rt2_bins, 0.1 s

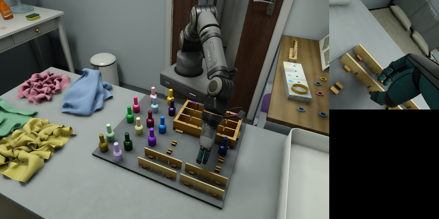R 509 387 867, 0 -3 -100, 96 27 -1, 22, tips 12 22 104, 18 56 105, 3 57 105. Base. Camera 948 589 1439, -59 -50 -64, -65 76 1

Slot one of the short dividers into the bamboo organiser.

0 139 133 126 129 128 128 185 128 128 128 128 128 128 128 128 128 128 128 128
